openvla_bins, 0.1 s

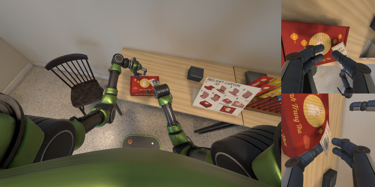R 113 -71 858, -5 -52 85, -5 -85 -53, 16, tips 0 -17 145, 12 16 147, -12 16 147. L 13 -150 870, 45 34 83, 89 -20 -40, 16, tips 0 17 146, 12 -16 147, -12 -16 147. Base. Camera 1694, 0 -44 -90

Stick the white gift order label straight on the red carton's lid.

119 126 131 128 136 140 33 128 128 128 128 128 128 128 128 128 129 128 129 126 131 128 32 128 128 128 128 128 128 128 128 128 128 128 128
